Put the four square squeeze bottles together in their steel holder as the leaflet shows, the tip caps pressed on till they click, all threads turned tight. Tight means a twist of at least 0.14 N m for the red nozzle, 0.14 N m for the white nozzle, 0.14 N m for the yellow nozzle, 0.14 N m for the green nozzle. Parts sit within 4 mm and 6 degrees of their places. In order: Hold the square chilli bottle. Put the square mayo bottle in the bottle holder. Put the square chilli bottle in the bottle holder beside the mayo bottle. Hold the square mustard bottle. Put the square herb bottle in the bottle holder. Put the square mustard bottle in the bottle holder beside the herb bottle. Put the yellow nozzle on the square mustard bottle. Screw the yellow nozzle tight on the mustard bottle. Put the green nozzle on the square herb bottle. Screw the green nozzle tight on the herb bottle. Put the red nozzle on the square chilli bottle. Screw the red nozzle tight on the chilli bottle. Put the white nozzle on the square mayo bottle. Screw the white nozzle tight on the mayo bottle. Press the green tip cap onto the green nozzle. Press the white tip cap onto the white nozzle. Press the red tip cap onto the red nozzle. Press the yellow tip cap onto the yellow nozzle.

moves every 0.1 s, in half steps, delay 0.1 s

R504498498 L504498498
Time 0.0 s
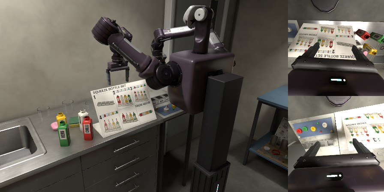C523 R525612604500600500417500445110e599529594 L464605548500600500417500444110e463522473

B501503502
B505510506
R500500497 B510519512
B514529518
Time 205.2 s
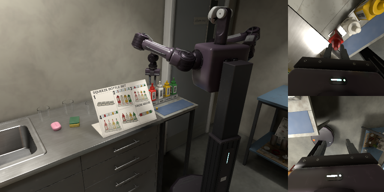C523 R639637670500600500579500561064e706542650 L520642643500600500598500481026e497548577

L514464459502502501500e494482468
L527484427500504500500
L529532421500504500500
L525580431
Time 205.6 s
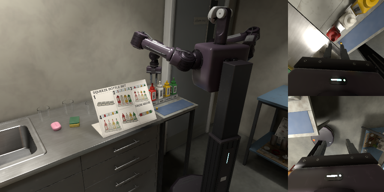C523 R639637671500600500579500561064e706542650 L523636635500600500598500479026e495545569

L521596445
L516590456
L514576466501502498500e489552498
L511562471e490556494
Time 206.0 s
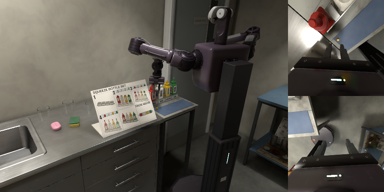C523 R638637670500600500579500561064e705542651 L527655622500600500598500478026e492554566

L508548477e496540500
L505536484e500524507
L503526495e501516510
L501518498e500514507
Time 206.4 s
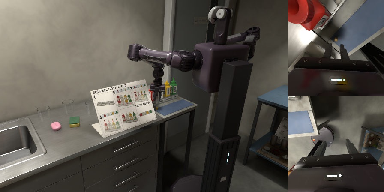C523 R639637670500600500579500561064e706543650 L529667618500600500597500478026e490563565

L500510500e501518506
L501504498e501512503
Le501508503
hold
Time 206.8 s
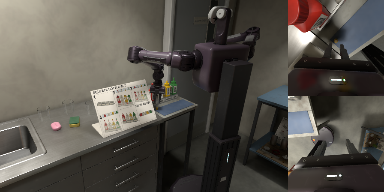C523 R639638670500600500579500561064e705542651 L529670618500600500597500478026e490566565

hold
hold
hold
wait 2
L501500498
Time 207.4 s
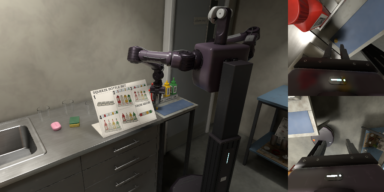C523 R639637670500600500579500561064e705542651 L529670618500600500597500478026e490566565

hold
L501498498
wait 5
L501516498
L501536498
L501550498499500502500
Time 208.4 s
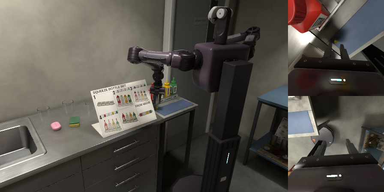C523 R639637670500600500579500561064e705542651 L529672618500600500597500478026e490567566

L501554498
L501546498
L501532498
L501514498
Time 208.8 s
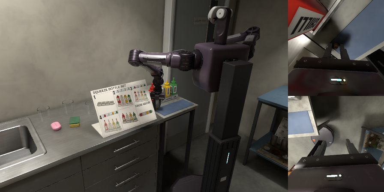C523 R639637671500600500579500561064e705542651 L529683618500600499597500478026e491572570

L502502497
hold
hold
L501498498500500500481
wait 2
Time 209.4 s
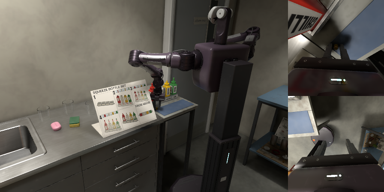C523 R639637670500600500579500561064e705542651 L529684618500600500597500478026e491573570

hold
L501500498
hold
hold
hold
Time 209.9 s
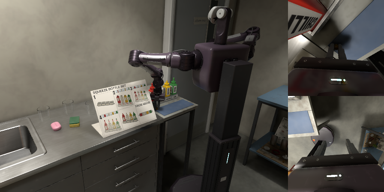C523 R639637670500600500579500561064e705542651 L529684618500600500597500478013e491573571

L502478501
L502454504
L506422509
L509396513
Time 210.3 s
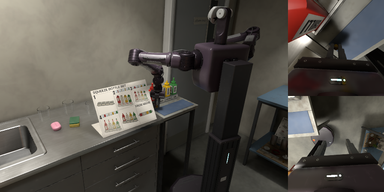C523 R639637670500600500579500561064e705542651 L530677619500600500597500478013e491571569

L509380515e499450490
L508376514e505446496
L508376517e510426499
L512380522e519412507
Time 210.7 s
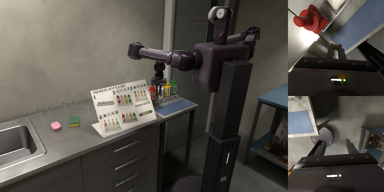C523 R639637670500600500579500561064e705542651 L531651623500600500597500478013e490561566

L523398546e534412536
L535422572e545428567
L546456595e552454590
L550484608e560480604
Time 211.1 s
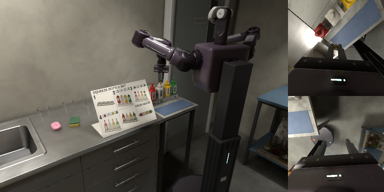C523 R639637670500600500579500561064e705542651 L538631638500600499597500478013e500541578

L550498605e561494598
L544500594e561500583
L537502576e556504569
L531504560
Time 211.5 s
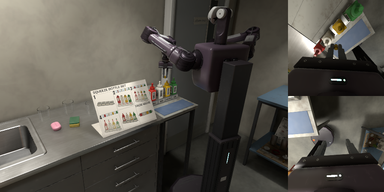C523 R639638671500600500579500561064e705542651 L547631658500600499597500478013e511540594

L520510543
L512516529
L505516515
L501514503
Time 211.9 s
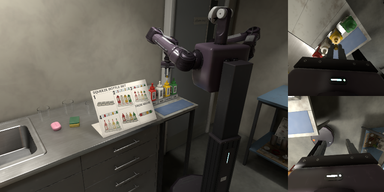C523 R639637670500600500579500561064e706542650 L552634667500600499597500477013e519542603

L499510497
L499506494
hold
hold
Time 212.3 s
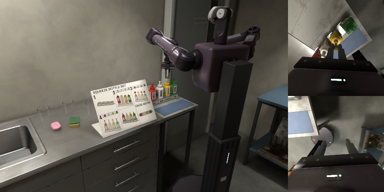C523 R639637670500600500579500561064e706542650 L552636667500600500597500478013e519543604

hold
hold
hold
L498498496
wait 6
L499508494
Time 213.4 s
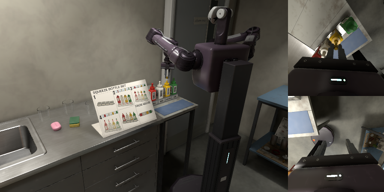C523 R639637670500600500579500561064e706542650 L552636667500600500597500478013e519543604

L499516494
L499520494
L499518497
L499516497
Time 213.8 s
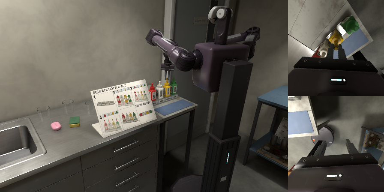C523 R639637670500600500579500561064e706542650 L552639667500600500597500478013e519545604

L499516497
L499514497
L499510497
L498512496
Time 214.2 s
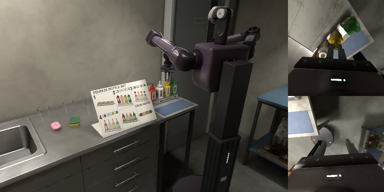C523 R639637670500600500579500561064e706542650 L552642667500600500597500478013e519547605

L498516496
hold
hold
L498508496500500500513
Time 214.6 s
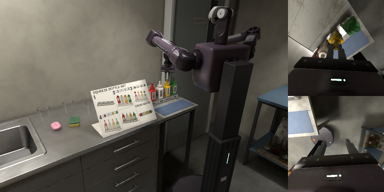C523 R639637670500600500579500561064e705542651 L552642667500600500597500478013e519547605

L498502496
L498502496
hold
hold
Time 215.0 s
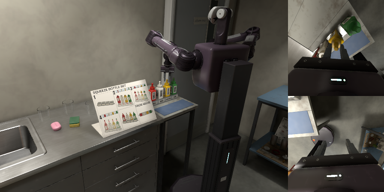C523 R639638671500600500579500561064e705543651 L551643667500600500597500478026e518547605

hold
L500496496
hold
hold
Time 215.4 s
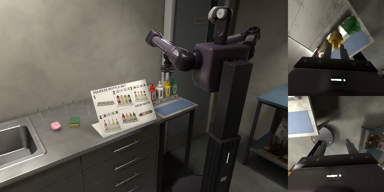C523 R639637670500600500579500561064e706542650 L552642667499600500597501478026e518547605

hold
hold
L499482494500500500534
L500464486
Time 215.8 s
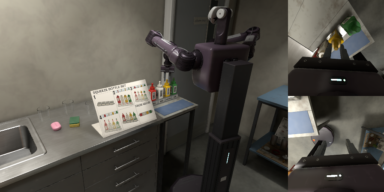C523 R639637671500600500579500561064e706542650 L552642667500600500597500478026e518547605

L503456454
L505458418
L504470393e453480440
L503484386e455484436
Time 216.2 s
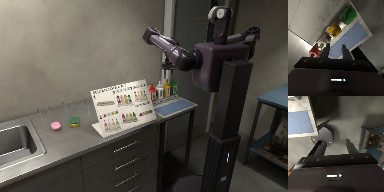C523 R639638671500600500579500561064e706542650 L552633655499600500597501478046e513542598

L504492393e468478442
L504496408498500499500e476480449
L506496423e479492458
L506498438e480504468
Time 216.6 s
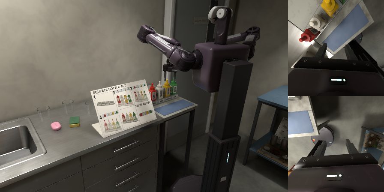C523 R639637670500600500579500561064e705542650 L553632633500600501597500478060e505538584

L504496453e486504477
L500498462e490500482
L501498472
L501498479
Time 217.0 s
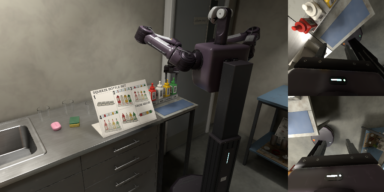C523 R639637670500600500579500561064e705542651 L554631624500600500597500478060e502538578

L501498487
hold
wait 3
L500500496
hold
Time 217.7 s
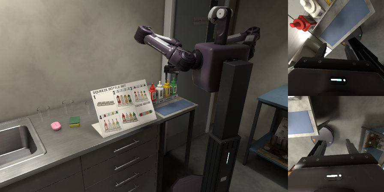C523 R639637670500600500579500561064e705542651 L554631622500600500597500478060e501538576

hold
hold
hold
hold
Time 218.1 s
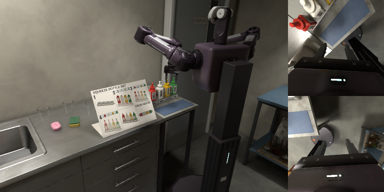C523 R639637670500600500579500561064e705542651 L554631622500600500597500478060e501538576

hold
hold
hold
hold
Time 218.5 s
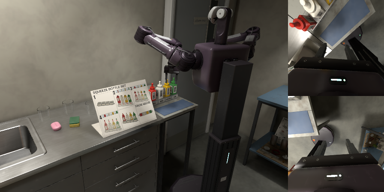C523 R639637670500600500579500561064e705542651 L554631622500600500597500478060e501538576

done
